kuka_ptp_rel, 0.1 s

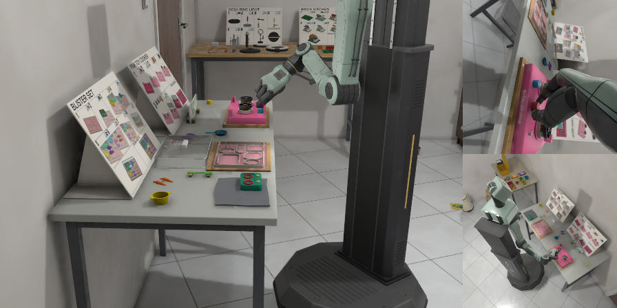R joints 109 -1 109 52 -101 -128, 120 -428 63, 21 -58 -79, 94 34 0, 6, tips 19 39 148, 21 74 150, 9 54 76, -13 52 67. Torso joints 679. Base. Camera 1319 1229 601, -50 -79 -35, -84 54 -1

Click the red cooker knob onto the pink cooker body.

PTP_REL {A1 0.03, A2 0.04, A3 -0.45, A4 0.01, A5 -0.18, A6 -0.85}
GRIP(0.0)
